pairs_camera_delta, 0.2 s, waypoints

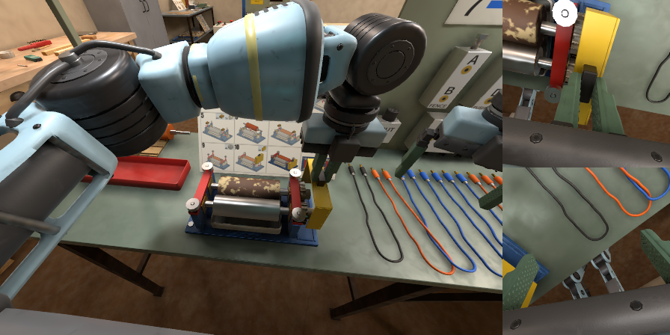R 328 29 311, 1 70 72, 83 40 -39, 110. L 139 15 358, -1 69 72, 99 8 -7, 13. Base. Head 6 46. Camera 428, 0 -70 -72

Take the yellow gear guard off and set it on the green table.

R: position x=+0 y=+0 z=+0 | L: position x=+0 y=-35 z=-37 rotation rx=+0.1 ry=+0.0 rz=+0.0 grip=-13
